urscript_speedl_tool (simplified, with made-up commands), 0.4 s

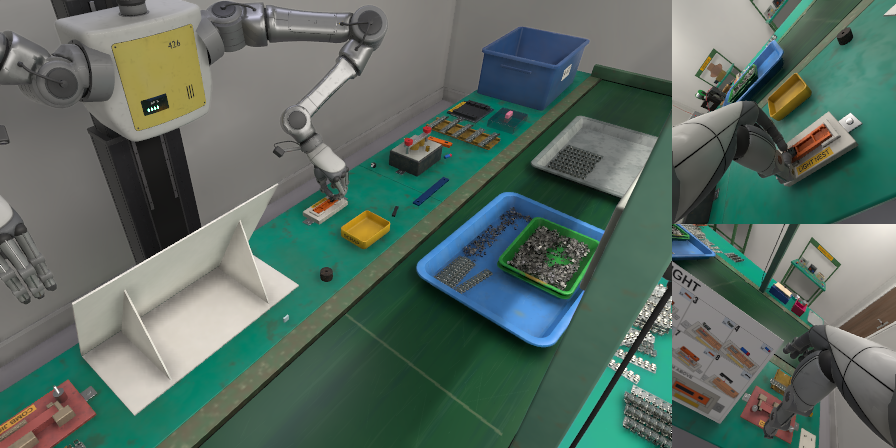R -473 503 523, 0 100 0, 76 0 -65, 104, tips 9 -10 133, 25 112 135, 7 113 135, -11 113 131. L -5 761 1077, 12 99 9, -79 4 62, 0, tips 18 -41 122, 19 -61 124, 7 -47 75, -11 -44 66. Base. Camera 1552, 0 62 78, 100 0 0

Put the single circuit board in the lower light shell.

right: speedl(in_tool([0.000, 0.000, 0.000, 0.00, 0.00, 0.00]), a=5)
right: rq_move(0)
right: set_thumb([0.000, 0.000, 0.000])
right: set_index([0.000, 0.000, 0.000])
right: set_middle([0.000, 0.000, 0.000])
right: set_ring([0.000, 0.000, 0.000])
left: speedl(in_tool([0.000, -0.001, 0.008, -0.01, 0.00, -0.02]), a=5)
left: rq_move(254)
left: set_thumb([0.000, 0.000, 0.000])
left: set_index([0.000, 0.000, 0.000])
left: set_middle([0.000, 0.000, 0.000])
left: set_ring([0.000, 0.000, 0.000])
set_base([0.000, 0.000, 0.000])
